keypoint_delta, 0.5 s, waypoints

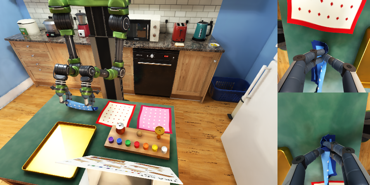R -516 667 714, 0 100 0, 19 0 98, 0, tips 0 -4 141, 12 7 144, -12 7 145. L -337 661 683, 0 100 0, -15 0 -99, 0, tips 0 4 141, 12 -6 144, -12 -8 144. Base. Camera 1534, 0 63 78, 100 0 0

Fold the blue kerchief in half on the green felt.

R495520471501501500501501500t500517490i500486493m500485492 L495522467500500504500500504t500484491i500513494m500515493 B500500500
